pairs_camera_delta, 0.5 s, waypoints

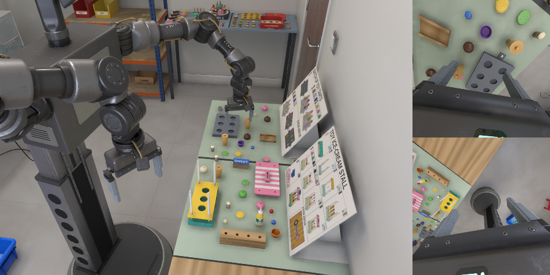R -167 113 801, 2 78 62, -74 43 -52, 110. L 155 -88 1571, 1 72 69, -100 7 -6, 104. Base. Camera 1019, -2 -78 -62

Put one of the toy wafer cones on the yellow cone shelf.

R: position x=+0 y=+1 z=-1 | L: position x=+56 y=-37 z=+63 rotation rx=-5.2 ry=+3.6 rz=+2.6 | base forward=+0 left=+0 turn_left=+0.0
